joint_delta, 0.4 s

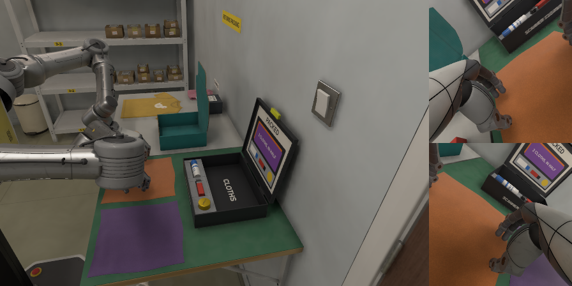R joints 83 21 -91 118 -142 96 -61, 460 41 35, 10 0 -99, 99 -3 10, 43, tips 14 21 134, 25 81 135, 7 81 135, -11 44 71. L joints 69 71 -91 139 -157 72 -81, 466 227 36, 11 0 -99, -99 4 -11, 43, tips 14 -21 134, 25 -81 136, 7 -81 135, -11 -44 71. Torso joints 695. Base. Camera 563 -743 701, 20 82 -53, 97 -22 2

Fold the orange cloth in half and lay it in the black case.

R487494485479482483499501t500500500i500499500m500499500r500500500 L479484495476477490503501t500500500i500501500m500499500r500500500 B500500500
